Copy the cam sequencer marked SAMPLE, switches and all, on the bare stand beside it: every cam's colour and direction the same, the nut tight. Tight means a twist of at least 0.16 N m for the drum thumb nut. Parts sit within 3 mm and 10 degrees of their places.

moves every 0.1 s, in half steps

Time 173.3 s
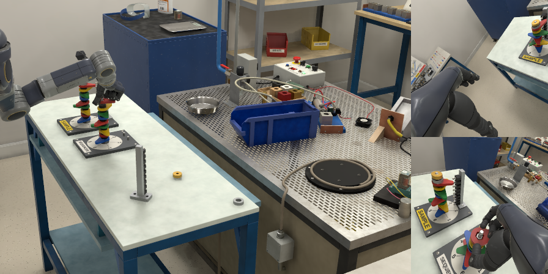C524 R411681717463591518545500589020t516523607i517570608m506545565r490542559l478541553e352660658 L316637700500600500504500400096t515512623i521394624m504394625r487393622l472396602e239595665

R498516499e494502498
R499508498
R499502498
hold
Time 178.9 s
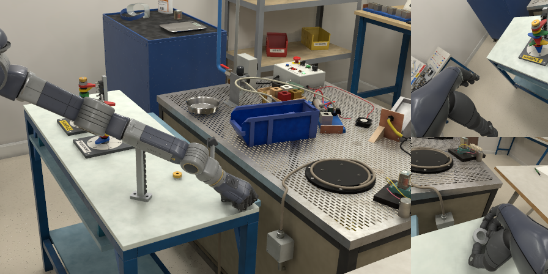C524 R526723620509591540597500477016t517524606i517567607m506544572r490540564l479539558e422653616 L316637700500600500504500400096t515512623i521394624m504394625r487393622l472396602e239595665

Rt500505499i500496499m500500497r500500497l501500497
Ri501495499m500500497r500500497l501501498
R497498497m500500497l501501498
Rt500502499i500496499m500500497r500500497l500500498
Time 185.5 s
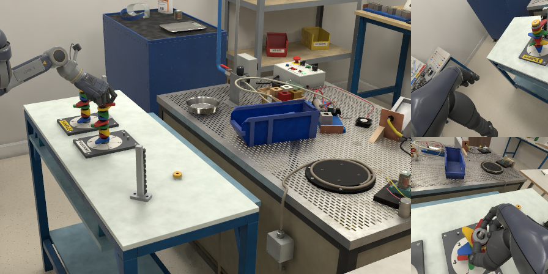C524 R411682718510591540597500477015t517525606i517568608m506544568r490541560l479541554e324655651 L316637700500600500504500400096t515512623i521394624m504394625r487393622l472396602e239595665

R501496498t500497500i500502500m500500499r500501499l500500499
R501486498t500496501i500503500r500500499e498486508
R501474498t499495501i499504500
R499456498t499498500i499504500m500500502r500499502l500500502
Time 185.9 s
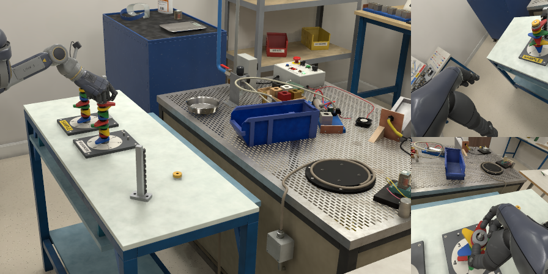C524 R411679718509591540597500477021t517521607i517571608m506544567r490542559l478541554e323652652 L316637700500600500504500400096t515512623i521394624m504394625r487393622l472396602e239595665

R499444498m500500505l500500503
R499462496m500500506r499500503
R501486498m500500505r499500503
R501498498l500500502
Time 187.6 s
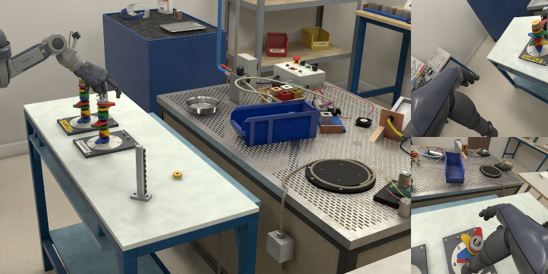C524 R412670717509592539597500476096t515490624i523604625m506605625r490540566l478539560e323648655 L316637700500600500504500400096t515512623i521394624m504394625r487393622l472396602e239595665

R530470473491506502500t500513501m500488500
R548484455486510505500t499511500i500489500m500489500
R561502442486512505500t499513500i500488500m500488500e532486525
R569518436489512503500t500512500i500488500m500488500e536496520
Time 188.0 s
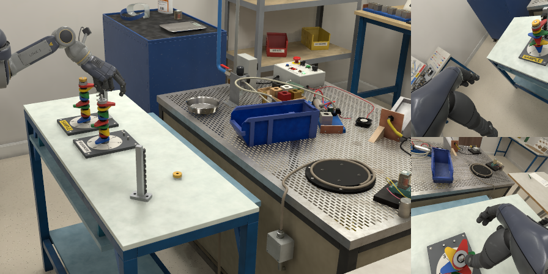C524 R421667709509595530595500469065t515507625i523585626m506588626r490540566l478539560e328645660 L316637700500600500504500400096t515512623i521394624m504394625r487393622l472396602e239595665

R571528437489510503500t500511500i500489500m500488500e541504517
R569534436489508503500t500509500i500495500m500490500
R567538437491508504500t500502500i500496500m500495500
R567540437493508504500t500502500m500497500
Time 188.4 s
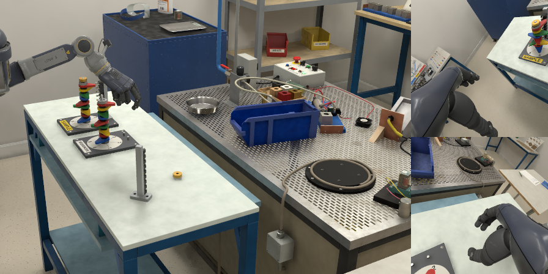C524 R437675695508597522593500463042t515518625i523575625m506576626r490540566l478539560e338646663 L316637700500600500504500400096t515512623i521394624m504394625r487393622l472396602e239595665

R566542439493508502500t500501500i500497500m500498500
R564544439491508502500t501507499i500496499m500496499r500500497l501501498
R562544440491508504500t500502500i500499500m500499500r501500500l501500500e550510506
R564546441493508504500i500502500r500500501e553508504
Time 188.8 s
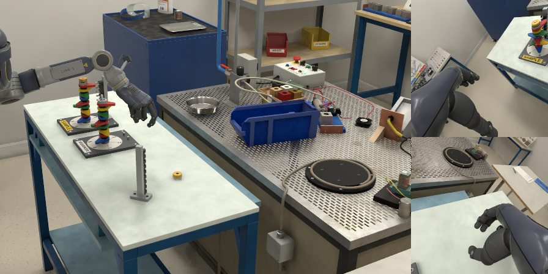C524 R451685682507599515591501458035t515522624i523571625m506573625r490540565l479539558e349650664 L316637700500600500504500400096t515512623i521394624m504394625r487393622l472396602e239595665

R564548441493508502500t500498500r500500501e556512499
R562550440491508502500
R561550444491508504500t500499500
R559552446490510506500
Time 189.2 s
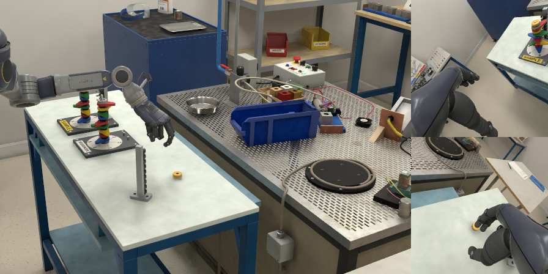C524 R465696670504600509588500452039t515520624i523574625m506574625r490540566l479539560e362652663 L316637700500600500504500400096t515512623i521394624m504394625r487393622l472396602e239595665

R553550450490510506500
R545546456491510504500
R531540469493508504500
R517532482495506503500
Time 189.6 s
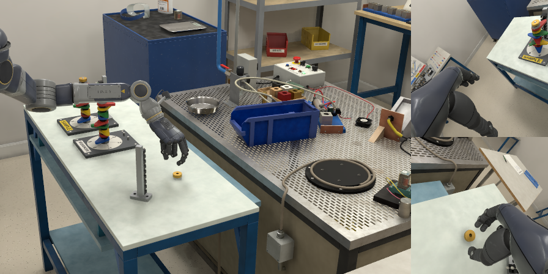C524 R476707660500600501584501446040t515519624i523574625m506574625r490540566l479539560e375655660 L316637700500600500504500400096t515512623i521394624m504394625r487393622l472396602e239595665

R507516491
hold
hold
hold
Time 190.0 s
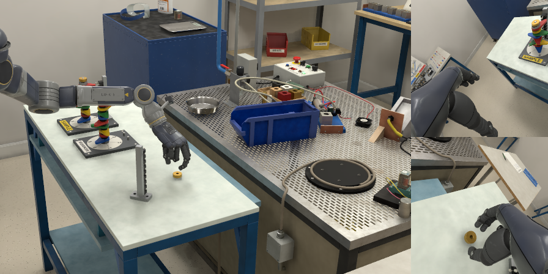C524 R477709660500600500583500445040t515519624i523574625m506574625r490540566l479539560e377655659 L316637700500600500504500400096t515512623i521394624m504394625r487393622l472396602e239595665

hold
hold
R496496499
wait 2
R499498498
hold
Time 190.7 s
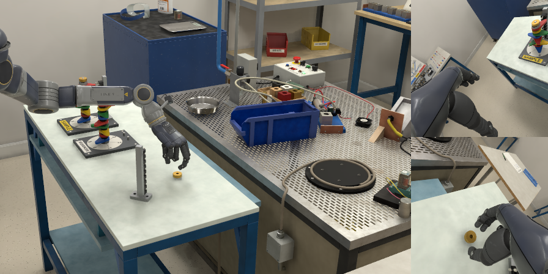C524 R476709660500600500583500445040t515519624i523574625m506574625r490540566l479539560e376655659 L316637700500600500504500400096t515512623i521394624m504394625r487393622l472396602e239595665

R502508494
R507526489
R509536488e515508492
R507532491e512506493
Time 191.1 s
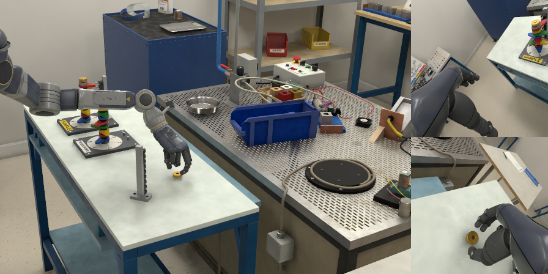C524 R478714658500600500583500445040t515519624i523574625m506574625r490540566l479539560e378657658 L316637700500600500504500400096t515512623i521394624m504394625r487393622l472396602e239595665

R501522496e506506493
R499514498
R499506498t500505500i500495500m500495500
R499502498
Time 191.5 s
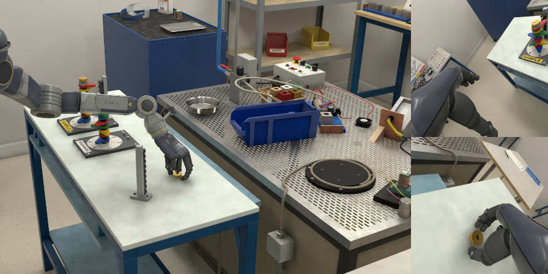C524 R479718658500600500583500445038t515520624i523573625m506573625r490540566l479539560e379658657 L316637700500600500504500400096t515512623i521394624m504394625r487393622l472396602e239595665

Rt500505500m500495500
Rt500505500i500495500m500495500
R499498498m500495500
Rt500505500i500495500m500495500
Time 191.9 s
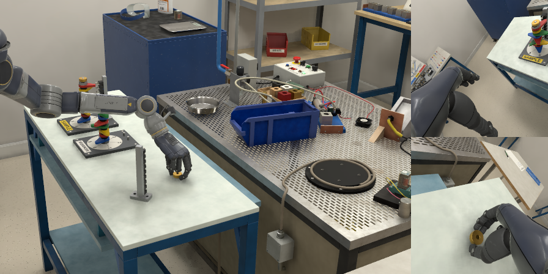C524 R479718658500600500583500445027t515525625i523567625m506566626r490540566l479539560e379658657 L316637700500600500504500400096t515512623i521394624m504394625r487393622l472396602e239595665

Rt500500499i500495500m500499500
Ri500495500
Rt500508498i500498499m500496498
R496494499t501516497i499497499m500494498r500500497l500500498
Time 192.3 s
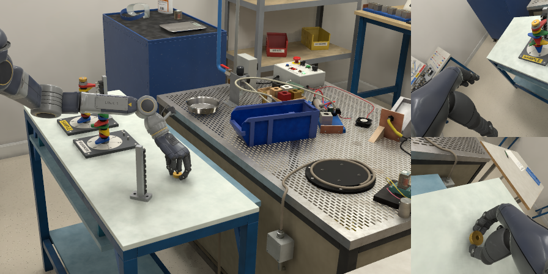C524 R479718658500600500583500445025t515524624i524564626m506565625r490540566l479539560e379658657 L316637700500600500504500400096t515512623i521394624m504394625r487393622l472396602e239595665

R494484500t502521495i499494498m500491497
R491468504500494500500i499492498r500500497l501500497
R484454512500486500500t501517495i499491497m499490496r500500497l501501497
R474446518500478500500r500500497
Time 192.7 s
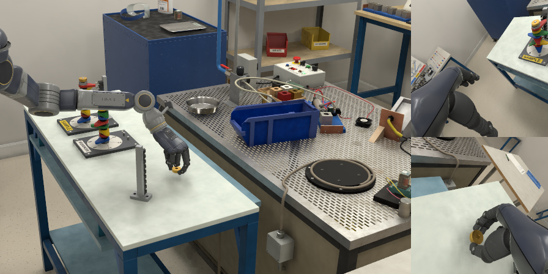C524 R477713659500600500586500449023t515527624i524565626m507565626r490540562l479539556e376657659 L316637700500600500504500400096t515512623i521394624m504394625r487393622l472396602e239595665

R469448523500470500500r500500497l500500498e458488517
R463452527500466500500r500500497l500500498e456488517
R457452534500464500500e453490514
R455452537500464500500r500501497l500501498e452490510
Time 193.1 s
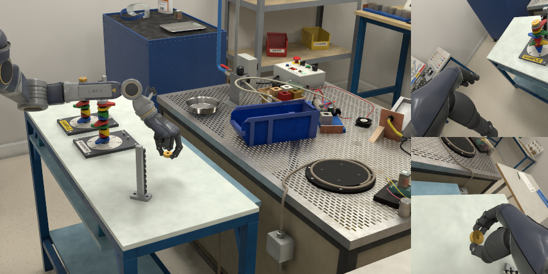C524 R469702666500600500596500472023t515527624i524565625m506565625r490540559l479540554e366654662 L316637700500600500504500400096t515512623i521394624m504394625r487393622l472396602e239595665

R452452541500464500500e454490508
R447454543500464500500e452490508
R442454546500464500500r500501499l500501499
R441454548500464500500
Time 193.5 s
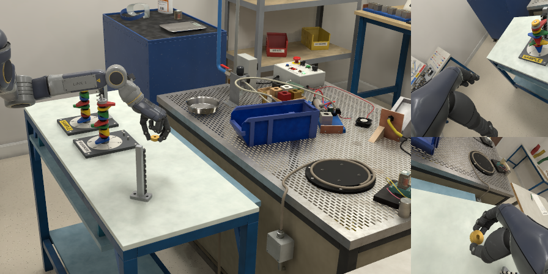C524 R458692676500600500600500499023t515527624i524564625m506565625r490541557l479540552e355652663 L316637700500600500504500400096t515512623i521394624m504394625r487393622l472396602e239595665

R439456550500466500500
R439456550499466502500r499501499l500501499
R436458551499464502500
R436458553502464501500e460480502
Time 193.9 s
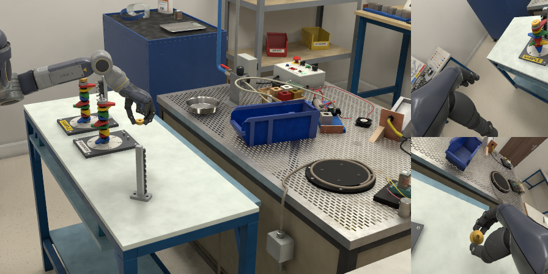C524 R445683687500600499597500526023t515527624i524564625m506565625r490542556l478542551e346650663 L316637700500600500504500400096t515512623i521394624m504394625r487393622l472396602e239595665

R436460551502464501500
R439462550500464500500
R441466550500464500500
R444468547500466500500
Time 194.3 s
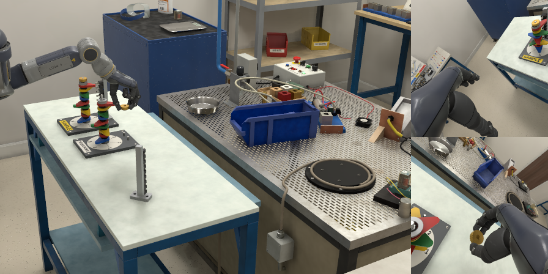C524 R431675699500600500586500551023t515527624i524564625m506565625r490542556l478542551e339647663 L316637700500600500504500400096t515512623i521394624m504394625r487393622l472396602e239595665

R444470545499466502500
R447474541499464502500
R452476539502464501500e489482503
R457480536502464501500e490480506
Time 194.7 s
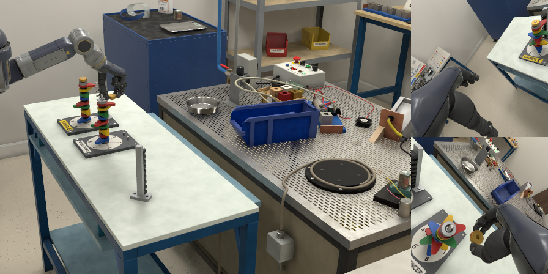C524 R420669709500600500569500572023t515527624i524564625m506565625r490542556l478542551e336644663 L316637700500600500504500400096t515512623i521394624m504394625r487393622l472396602e239595665

R460484531500464500500
R468488525500466500500
R476492520502470501500
R482498514502474501500
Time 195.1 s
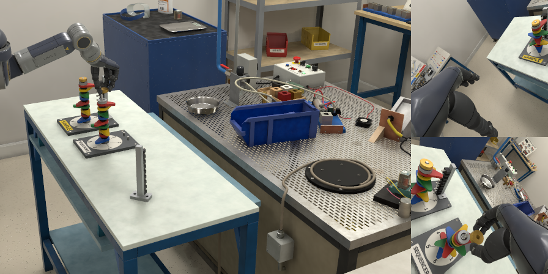C524 R413667715500600500549500587023t515527624i524564625m506565625r490542556l478542551e336642664 L316637700500600500504500400096t515512623i521394624m504394625r487393622l472396602e239595665

R485504508500480500500
R493506504500488500500
hold
hold
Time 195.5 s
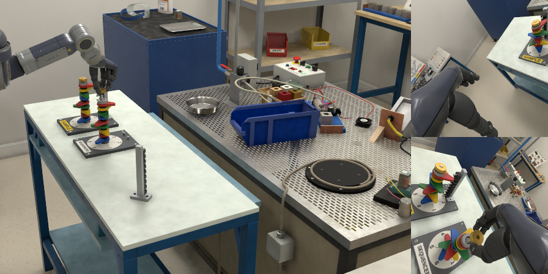C524 R411668717500600500540500592023t515527624i524564625m506565625r490542556l478542551e336642664 L316637700500600500504500400096t515512623i521394624m504394625r487393622l472396602e239595665

hold
R497502497
R496506499
R498506499
R498506499
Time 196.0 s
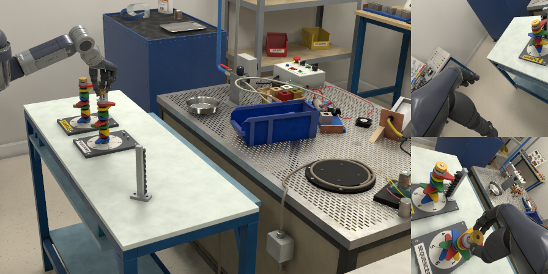C524 R411670717500600500540500592023t515527624i524564625m506565625r490542556l478542551e336643664 L316637700500600500504500400096t515512623i521394624m504394625r487393622l472396602e239595665

R498508499
R499510498
R499508498
R499508498
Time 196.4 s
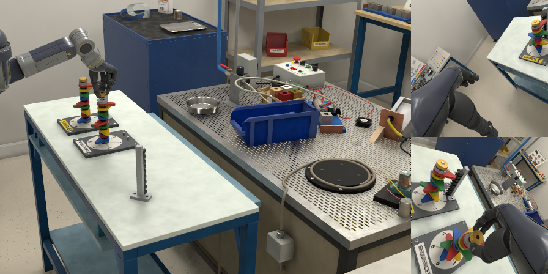C524 R411672717500600500540500592023t515527624i524564625m506565625r490542556l478542551e336644663 L316637700500600500504500400096t515512623i521394624m504394625r487393622l472396602e239595665

R499506498
R499506498
hold
hold
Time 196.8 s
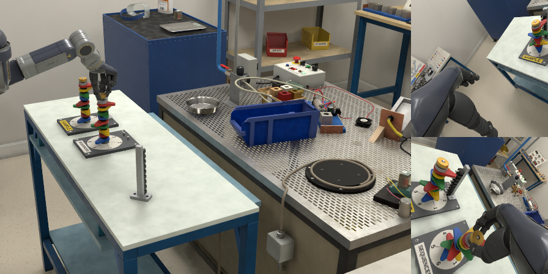C524 R411673717500600500540500592023t515527624i524564625m506564625r490542556l478542551e336645663 L316637700500600500504500400096t515512623i521394624m504394625r487393622l472396602e239595665

Rt503517496i498492498r500501500
hold
R499500498500506500500t503520494i498491497m500489495
R499500498500538500500t503522493i499490497m500488495e475498491
R499500498500574500500t503523493i499489497
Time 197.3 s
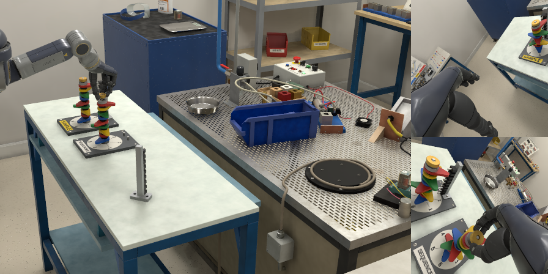C524 R411673717500600500557500582022t515527624i523564625m506564625r490543556l478542551e334645662 L316637700500600500504500400096t515512623i521394624m504394625r487393622l472396602e239595665

R499500498500590500500
R499500498500592500500
R498500499500594500500
R498500499500594500500
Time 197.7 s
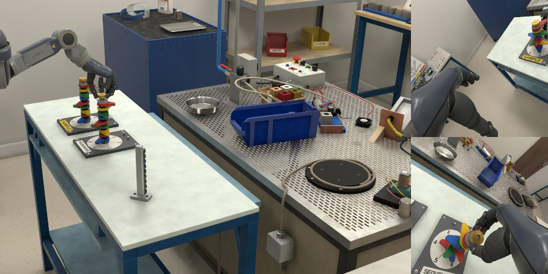C524 R411673717499600500596501527022t515527624i524564625m506564625r490543556l478542551e329644660 L316637699500600500504500400096t515512623i521394624m504394625r487393622l472396602e239595665

R498500499500594500500
R499500498498594499500e540468530
R496500499498594499500
R498500499500594500500
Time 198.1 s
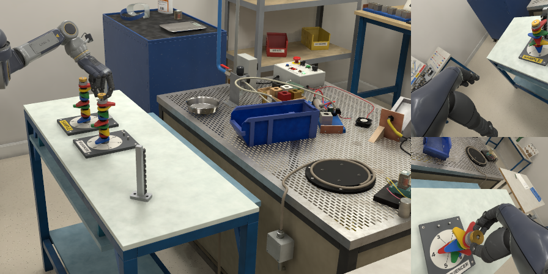C524 R411673717500600500591500458022t514528624i524564625m506565625r490543556l478542551e336639666 L316637700500600500504500400096t515512623i521394624m504394625r487393622l472396602e239595665

R498500499500592500500
R498500499500586500500
R499498498500554500500
R497498497501520502500
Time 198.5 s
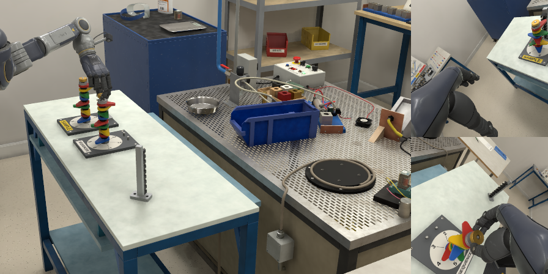C524 R411673717501600499560499420022t514528624i524564625m506565625r490543556l478542551e353630672 L316637700500600500504500400096t515512623i521394624m504394625r487393622l472396602e239595665

hold
hold
R497500497500504500500t503517495i498491497m500490496
R497502495500502500500t501506499i499497499m500497499
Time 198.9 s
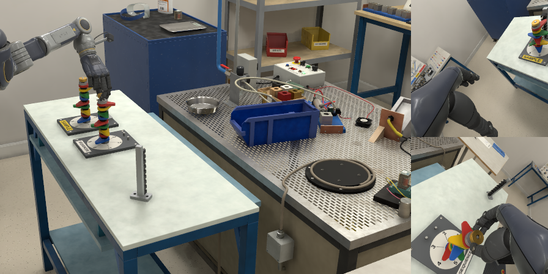C524 R411673717500600500558500419022t515528624i524564625m506565625r490543556l478542551e354629672 L316637700500600500504500400096t515512623i521394624m504394625r487393622l472396602e239595665

R497502495500480500500t500499500i500501500m500501500e476510498
R497502497500454500500t499498500i500502500m500502500
R497502497499428502500t499497500i500503500m500504500
R499500498500406500500t499496500i500504500m500504500e416550465
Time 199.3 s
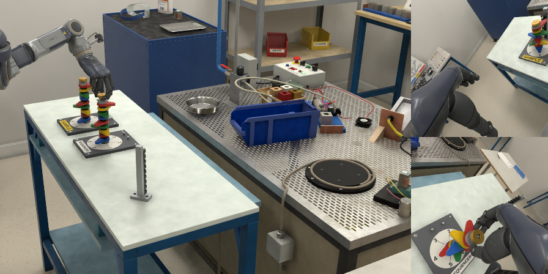C524 R411674717499600500586501448028t514525624i524568625m506568625r490543556l478542551e343635669 L316637700500600500504500400096t515512623i521394624m504394625r487393622l472396602e239595665

R499498498501398498500t500496500i500506500m500506500r500498503l501498502
R499496496501398498500i500505500m500504500r500498506l501497504
R499496496501400498500i500502500r500500505l500499504
R502498494501402498500t501499500r500500503l500499503
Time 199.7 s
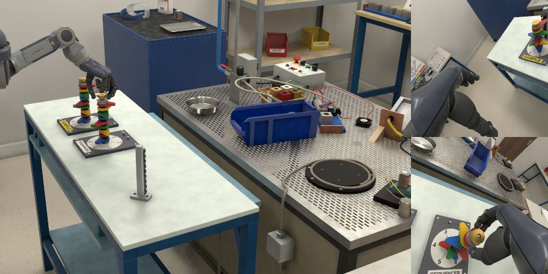C524 R410674717499600500598501522036t514521624i524573625m506573625r490541561l478540555e329643661 L316637699500600500504500400096t515512623i521394624m504394625r487393622l472396602e239595665

R501498496501402498500r500500502e497524487
R501498496500404500500r500500502l500500502
R501498496500402500500r500500502l501500502
R501500496500400500500r500500502
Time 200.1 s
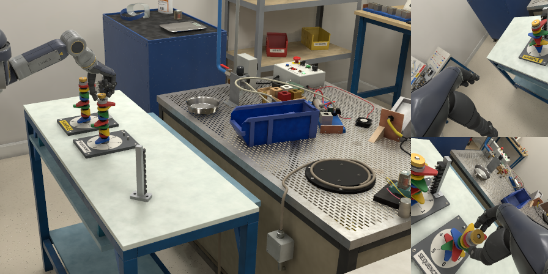C524 R411674717500600499557501582037t515521624i524572626m506573625r490541563l478539557e332646660 L316637700500600500504500400096t515512623i521394624m504394625r487393622l472396602e239595665

R501500498502398501500r500500502l501500502
R499498498502396501500
R499498498499396502500r500499501l500500502e585474532
R499500498499398502500t500503500i500497500m500498500r500499501
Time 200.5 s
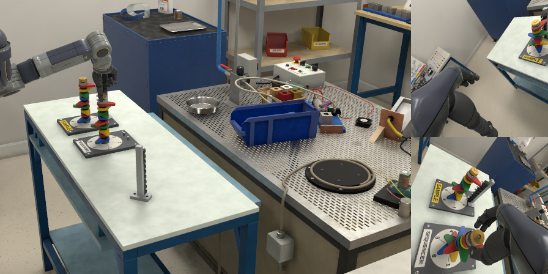C524 R411674717501600500484500599037t515521624i524572626m506573625r490541565l479539559e347644666 L316637700500600500504500400096t515512623i521394624m504394625r487393622l472396602e239595665

R499498498499398502500t500505500i500495500m500495500e594474520
R499498496499400502500t500505500i500494500
R499496496499434502500t500505500i500494500m500495500
R499498496499480502500t500499500i500494500m500495500
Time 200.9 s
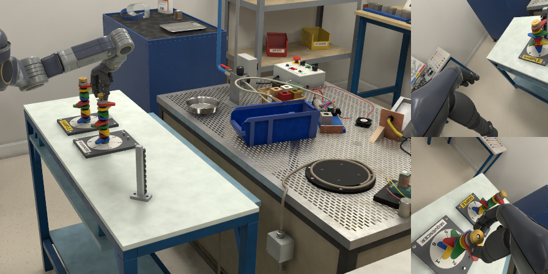C524 R411674717500600500433500574026t515526625i524566626m506567625r490540566l479539560e365640669 L316637700500600500504500400096t515512623i521394624m504394625r487393622l472396602e239595665

R497498495500508500500t500499500i500499500m500495500
R497498495500522500500m500498500e479500500
R497498495500552500500t500509498i499495498m500497498l500500499
R499498498500584500500t501517496i499490498m500493497r500500497l500500497
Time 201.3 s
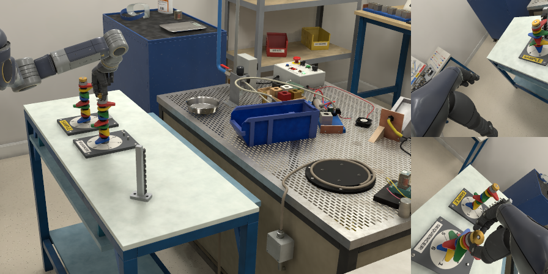C524 R411674717500600500457500590024t515526624i524565625m506565625r490540566l478539559e360641669 L316637700500600500504500400096t515512623i521394624m504394625r487393622l472396602e239595665

R499498498500600500500t501519495i499490497m500492496l501500497e406514487
R499498498501602498500t502519495i498490497m500491497r500500497
R499498498501602498500t503521494i498489496m500490496r500500497l501501498
R499498496498604499500t504521493i498489496l501500498e419512470
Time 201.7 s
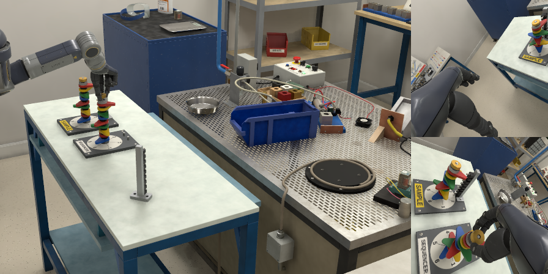C524 R411674717500600500533500595021t514528624i524564625m506565625r490540562l479540556e340644664 L316637700500600500504500400096t515512623i521394624m504394625r487393622l472396602e239595665

R499498496498602499500t504521493i498488496r500500497l500500498
R499498498501600498500r500500497l500500498e446496479
R499498498501598498500
R499498498500596500500m499489496r500501497l500501498e486488498
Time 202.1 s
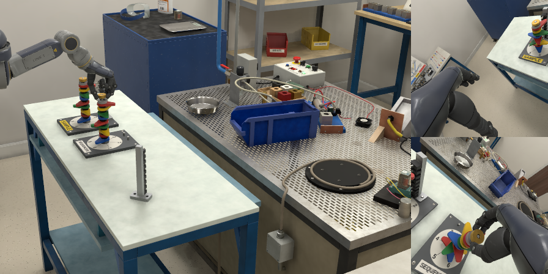C524 R411674717500600500588500547021t515529624i525564625m507565625r490540559l479540554e328644660 L316637700500600500504500400096t515512623i521394624m504394625r487393622l472396602e239595665

R499498498498596499500
R499498498498600499500
R499498498500604500500r500501499l500501499
R499498496500604500500e561454542
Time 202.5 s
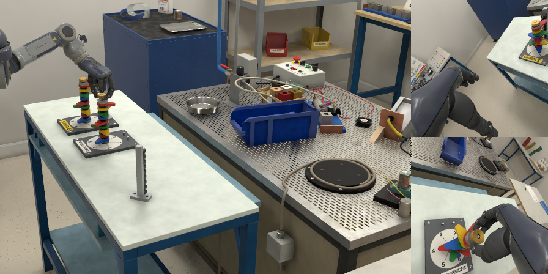C524 R411674717500600500596500473021t515529624i525564625m506565625r490541557l478541552e333641664 L316637700500600500504500400096t515512623i521394624m504394625r487393622l472396602e239595665

R499498496500604500500
R499498498500602500500i497487496m500490496r499501499l500501499e599436542
R499496496500580500500
R499496496502540501500
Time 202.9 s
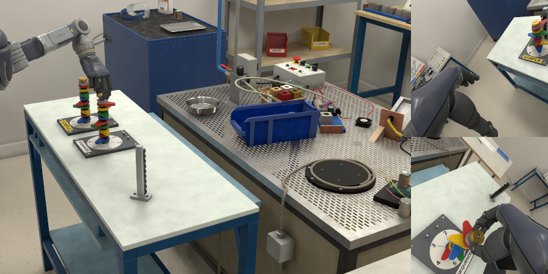C524 R411674717500600500561500421021t515528624i524564625m506565625r490542556l478542551e350629672 L316637700500600500504500400096t515512623i521394624m504394625r487393622l472396602e239595665

R497496495502512501500
hold
hold
R497498497500502500500t501512497i499493498m500495498
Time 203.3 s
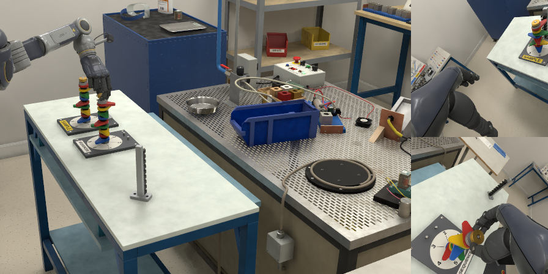C524 R411674717500600500559500419021t516528624i524564625m506565625r490542556l478542551e352628672 L316637700500600500504500400096t515512623i521394624m504394625r487393622l472396602e239595665

Rt500501500i500499500m500499500
R497498495500480500500t500499500i500501500m500501500
R497498497500454500500t500498500i500503500m500503500
R497498497500426500500t500497500i500504500m500504500e423538477
